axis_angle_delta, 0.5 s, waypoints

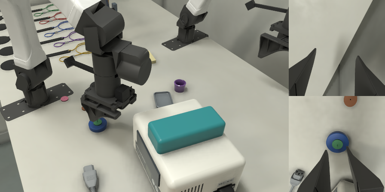R 258 -218 46, 1 -3 -100, -34 94 -3, 35. L 396 294 109, -1 -3 -100, 0 100 -3, 75. Camera 747 -457 536, -60 49 -63, 62 78 1

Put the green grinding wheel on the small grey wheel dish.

right position: 0.0 0.0 -2.2; rotation: 0.64 0.76 -0.02 1.7
